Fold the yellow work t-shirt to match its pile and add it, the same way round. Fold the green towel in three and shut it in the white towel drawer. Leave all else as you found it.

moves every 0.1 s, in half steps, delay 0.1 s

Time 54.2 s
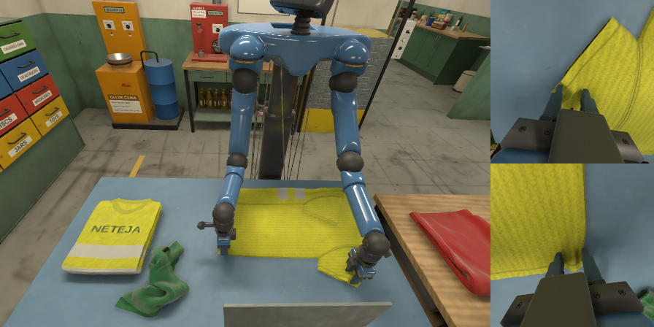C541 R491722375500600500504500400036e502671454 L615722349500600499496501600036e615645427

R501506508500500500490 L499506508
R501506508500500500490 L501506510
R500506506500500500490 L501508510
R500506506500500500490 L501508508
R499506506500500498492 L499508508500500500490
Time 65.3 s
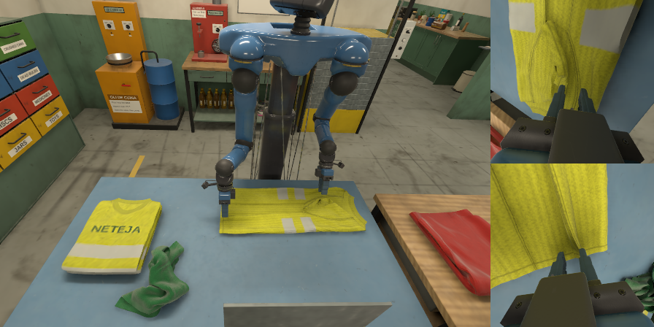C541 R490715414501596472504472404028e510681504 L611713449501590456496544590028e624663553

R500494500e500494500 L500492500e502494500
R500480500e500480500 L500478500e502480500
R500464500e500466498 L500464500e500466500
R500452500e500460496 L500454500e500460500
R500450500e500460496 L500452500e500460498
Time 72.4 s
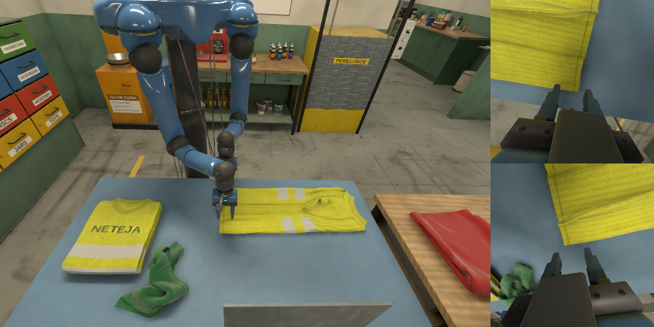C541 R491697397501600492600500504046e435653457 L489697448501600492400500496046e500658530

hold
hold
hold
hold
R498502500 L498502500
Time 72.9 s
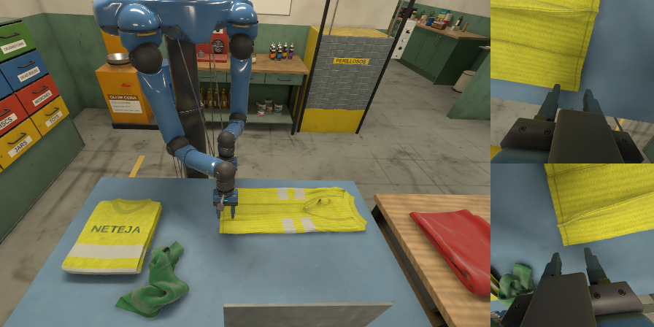C541 R492698398500600492600500504046e435653457 L490698448500600492400500496046e500658530

R498516502502500498500 L498516500502500498500
R498532502504500496500 L498532502504500496500
R498538502504500496500 L498538502504500496500
R498538502504500496500 L498538502504500496500
R498538502504500496500 L498538502506500496500
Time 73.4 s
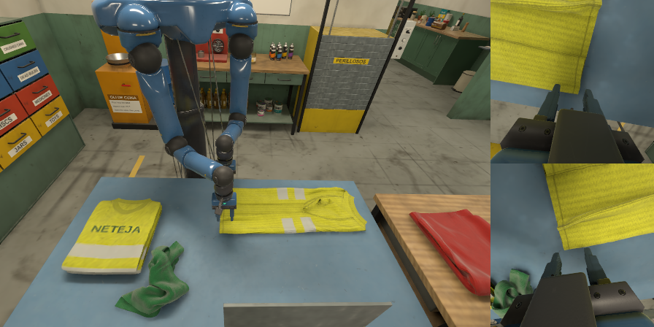C541 R491703398503600494600498504046e433654458 L489704448503600494400503496046e500658530

R496540504506500496500 L498538502506500496500
R496538504506500496500 L498538502504500496500
R498538502504500496500 L498538502504500496500
R498538502504500496500 L498538502504500496500
R498536502504500496500 L498536502504500496500
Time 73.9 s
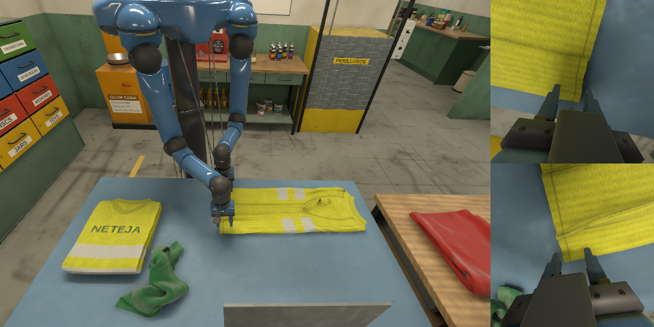C541 R490714399507600499600493504046e432654458 L488715449507600499400507496046e499658528

R498522502 L498520502
hold
L500500500
L500500500
hold
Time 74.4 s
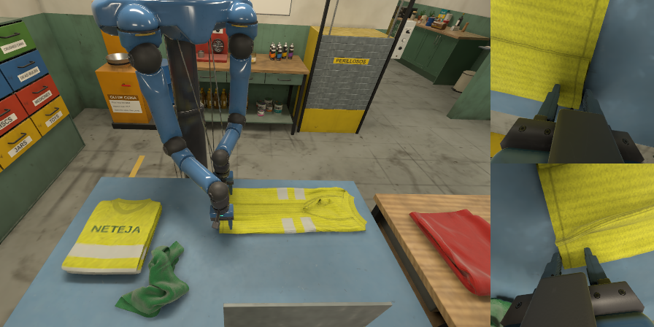C541 R490720399508600500600492503046e432654458 L488719449509600500400509496046e499658527

hold
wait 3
R502500500
R502502498 L500502500
L500504500
R500502500 L500504500
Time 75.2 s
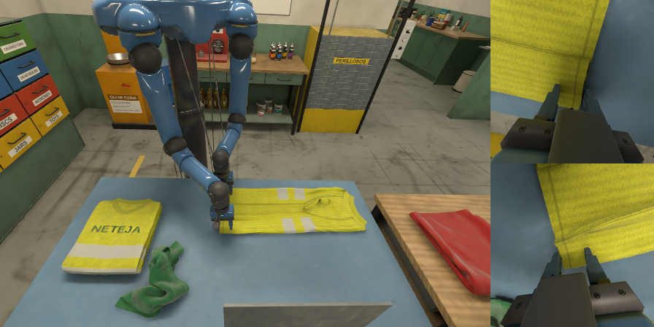C541 R490720399508600500600492503046e432654458 L488720449509600500400509496046e499658527

L500504500
hold
R498502500
L500502502
R500502500
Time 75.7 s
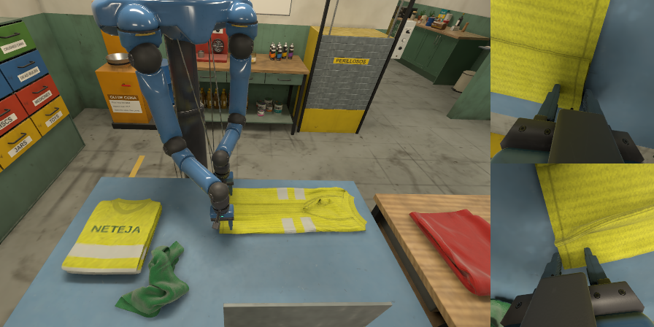C541 R490720399508600500600492503046e432654458 L488721449509600500400509496046e499658527

R500502502 L500502500
R502502502500500500494 L500502500500500500490
L502502500500500500490
R504500500500500500490 L506502501500500500490
R506502500500500500490 L506502501
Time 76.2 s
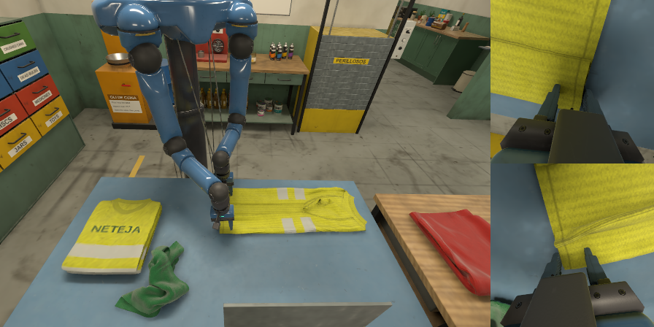C541 R490721399508600500600492503043e432654458 L488721449509600500400509496046e499658527

R506502500500500500490 L506504500
R506502501 L506506500500500500490
R506502501500500498490 L506506500500500500490
R506502500 L504506502500500500490
R506502500500500500490 L506506501500500500490
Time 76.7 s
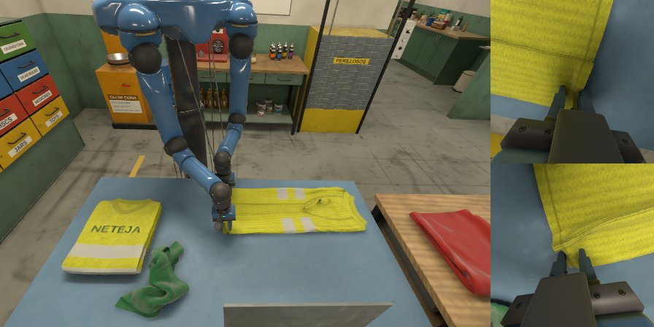C541 R492721399509600500600491503026e433654457 L490722449509600500400509497020e499658527

R506504500500500500490 L506506501500500502493
R506504500500500500492 L506504501500500502491
R506504500 L504506502
R506504500 L504506502500500500495
R506502500 L506506501502500500495
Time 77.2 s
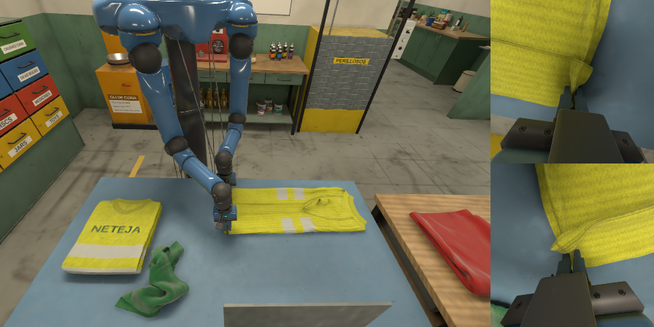C541 R493721399509600500600491503009e434654457 L491722449509600500400509497008e500658528

L506506500
R504504500
hold
hold
R500504500
hold
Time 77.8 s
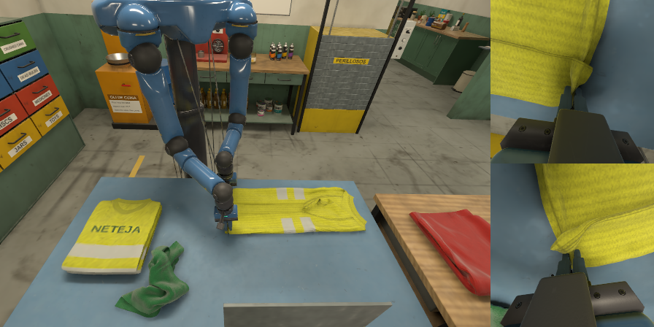C541 R494721399509600500600491503009e434653456 L492722449509600500400509497008e500658528

hold
R500488500 L502490502498498500500
R500474500498500500500 L502474502496498500500
R502466498496500500500 L502466500496500500500
R500464500496500500500 L502464500496500498500
R500462500496500500500 L500462502496500498500
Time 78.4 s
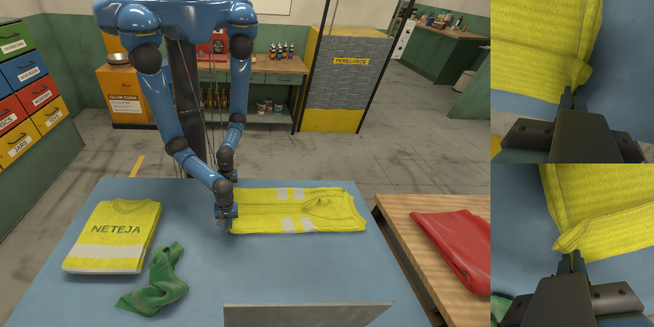C541 R495716399509600498600491504008e434654457 L493716449509600498400508496008e500658529

R500464498496500500500 L500464500494500500500
R502464498496500500500 L502464500
R502466498496500500500 L502464500496500500500
R502466498496500500500 L502464500496500498500
R500464500496500500500 L502466500496500498500
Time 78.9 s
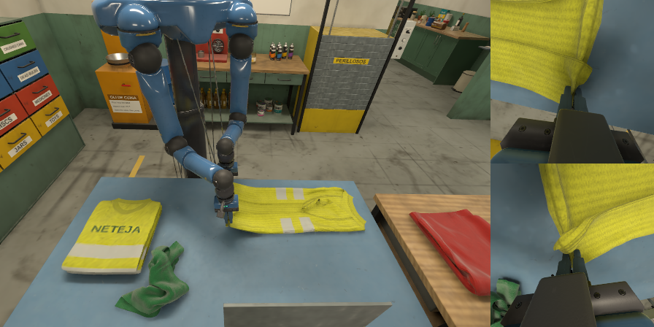C541 R495706398509599494600491504008e433654458 L493706449509599493400508496008e500658532

R500464500496500500500 L500466500496500500500
R500466500494500500500 L500464500494500500500
R502464498492500499500 L502464498492500499500
R502464498492500499500 L502464498492500499500
R502464498490500499500 L502464498490500499500
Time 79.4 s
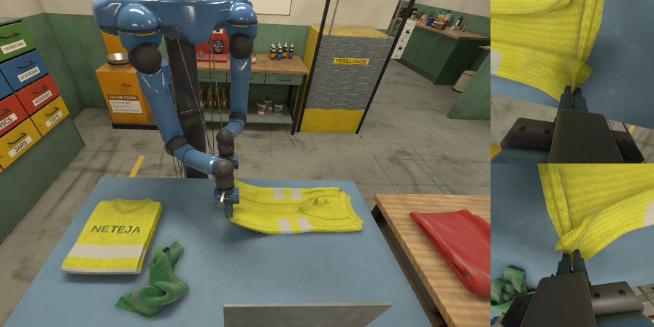C541 R495696398510599488599491505008e433654459 L493696449509599487400509496008e501659533

R502466498490500499500 L502464498490500499500
R502464498490500499500 L502464498490500499500
R502464498490500499500 L502464498490500499500
R502464498490502499500 L502464498490500499500
R502464496490502501500 L502464498490500499500
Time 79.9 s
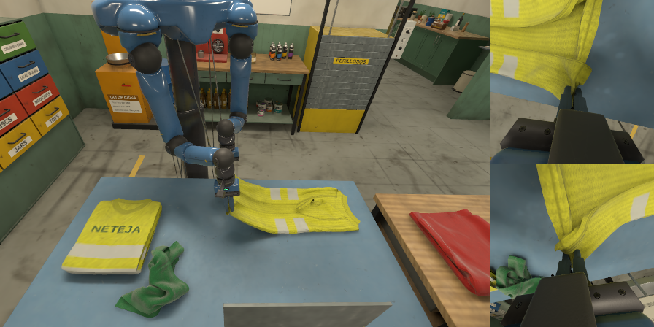C541 R496686397511597479599490505008e433655461 L494686448510597477401509495008e501659535

R504464496490500499500 L502464498490500499500
R504464498488500499500 L504464498490500499500
R502464498488500499500 L504464498490500499500
R502466498490500499500 L502466498490500499500
R502478498 L500480500494500499500
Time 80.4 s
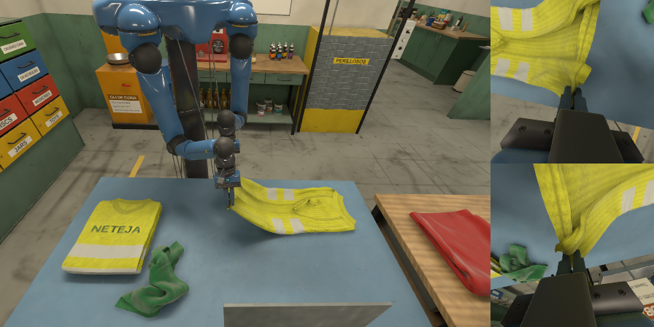C541 R496676397511594469599490506008e434655461 L495676448511594468401510494008e501659536

L500494500
R500500500
hold
hold
hold
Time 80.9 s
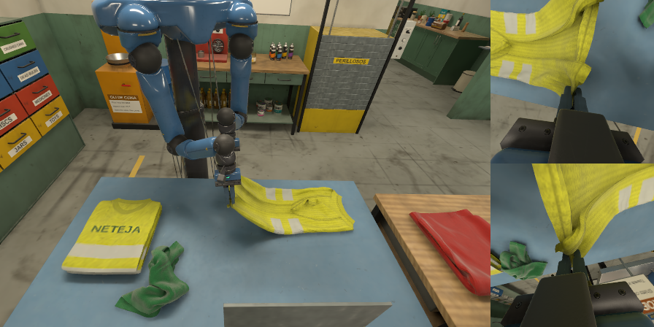C541 R497674396512594467599490506008e435654461 L495674447511593466401510494008e501659536

hold
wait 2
B502503500
B505509500
B511518500
B517527500
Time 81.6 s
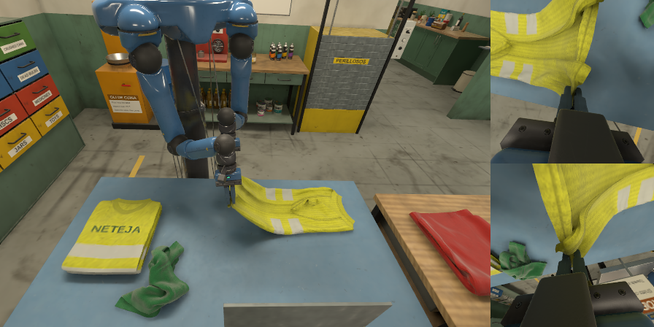C541 R498674397512594468599490506008e436654461 L496674447512593466401510494008e503659536

B522535500
B526542500
B529548500
B532552499
B534554499
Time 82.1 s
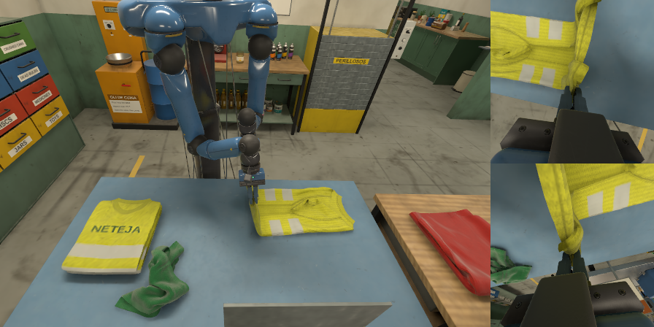C541 R522674398512594468599490506008e460654462 L521674449511594466401510494008e527659537

B534554500
B533553500
B532552500
B530549500
B527543500
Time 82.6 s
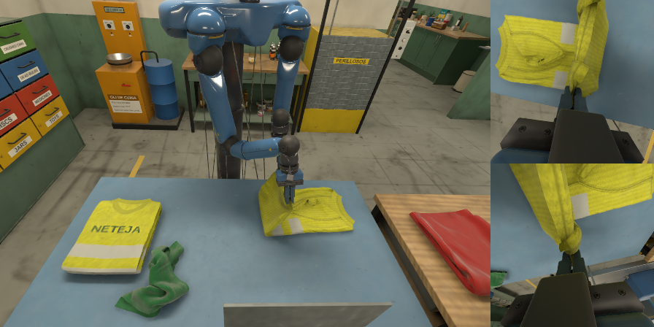C541 R561674399511594467599490506008e502654464 L560674450511594466401510494008e568659539

B523536500
B518529500
B513521500
B507512500
hold
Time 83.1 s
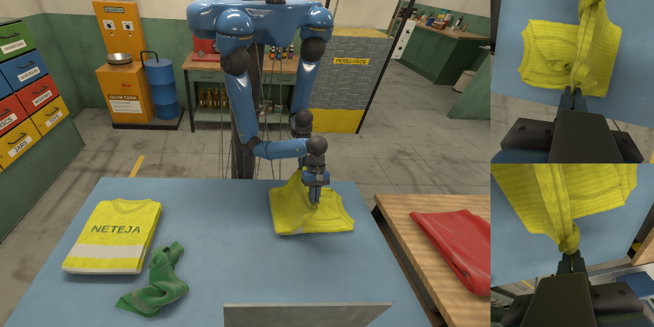C541 R581674400511594467599490506008e518654465 L579674451511594466401509494008e585659539

hold
hold
hold
hold
hold
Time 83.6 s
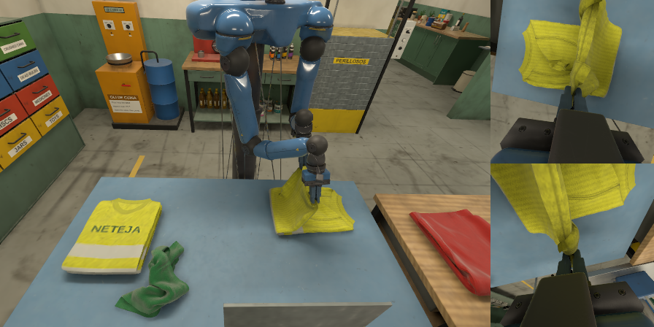C541 R580674400512594467599490506008e519654465 L578674451512593466401510494008e585659539

B500500500
hold
hold
hold
hold
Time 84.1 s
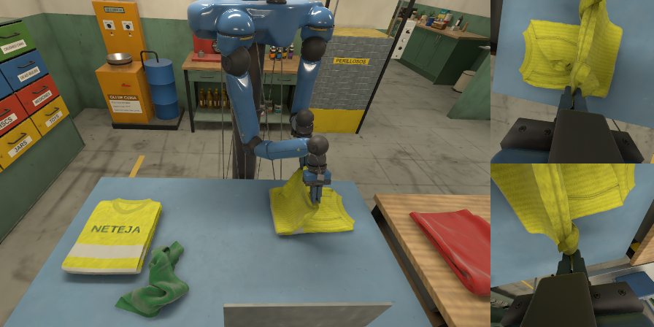C541 R581674400511594467599490506008e519654465 L579674451511593466401510494008e585659539

hold
hold
hold
hold
hold
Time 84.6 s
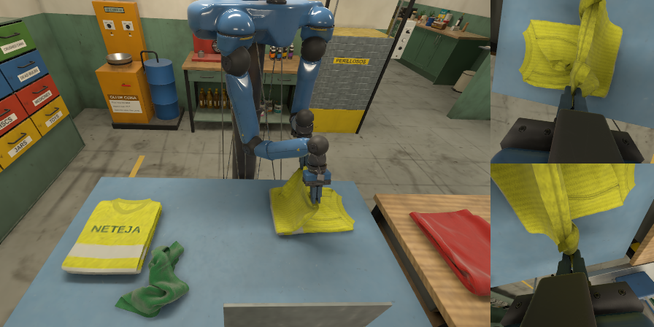C541 R581674400511594467599490506008e519654465 L579674451511594466401510494008e585659539

R514512503502500502500 L514512503504500502500
R531526505504500502500 L528524504508500503500
R539530505504500502500 L537530505508500505500
R536528503506500501500 L537530505508500505500
R535528505506500501500 L533528505508500503500
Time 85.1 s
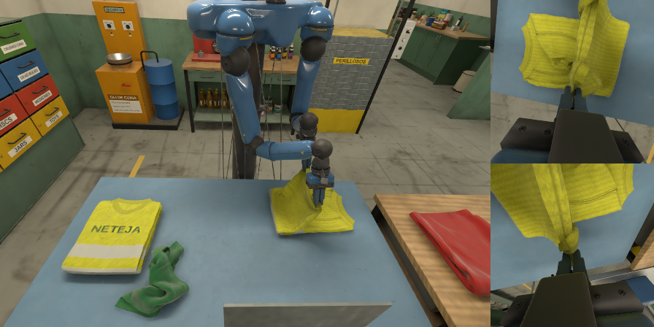C541 R586679401510595470599491506008e521653464 L584679452509595471400508495008e586659540

R533528505504500502500 L530528504508500503500
R530528504504500504500 L531528505508500505500
R532528503506500503500 L533528505508500505500
R533528505506500501500 L532528503508500503500
R533528505504500502500 L532528503508500503500
